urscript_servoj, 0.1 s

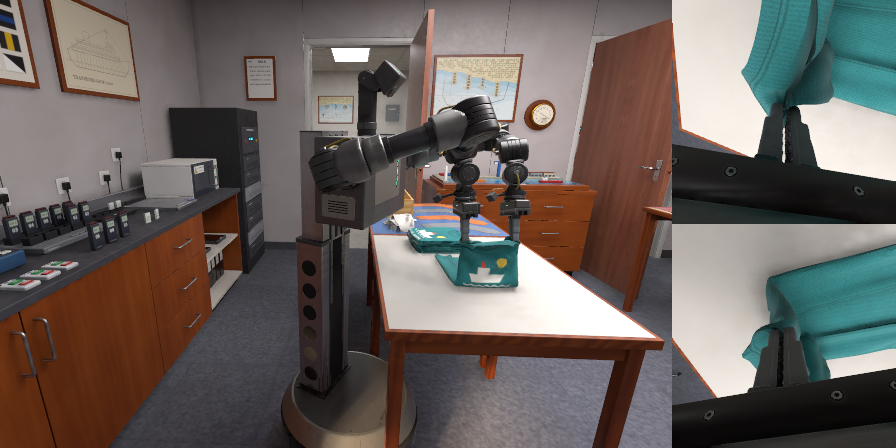R joints 112 -17 -102 104 -72 12 3, 376 88 166, 11 -4 -99, -46 88 -8, 2. L joints 106 34 -106 113 -63 4 18, 517 166 166, 13 -24 -96, -45 85 -28, 5. Torso joints 695. Base. Camera 552 -1053 509, -49 83 -27, 86 51 0
servoj([1.9583, -0.2975, -1.7808, 1.8197, -1.2530, 0.2070, 0.0608]) # right
rq_move(250) # right
servoj([1.8494, 0.5977, -1.8566, 1.9798, -1.0943, 0.0744, 0.3179]) # left
rq_move(244) # left
set_torso([0.695])
set_base([0.000, 0.000, 0.0000])

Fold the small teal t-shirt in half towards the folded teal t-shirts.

servoj([1.9577, -0.2851, -1.7803, 1.8296, -1.2562, 0.2067, 0.0749]) # right
rq_move(245) # right
servoj([1.8471, 0.5773, -1.8527, 1.9619, -1.0935, 0.0824, 0.3054]) # left
rq_move(248) # left
set_base([0.000, 0.000, 0.0166])
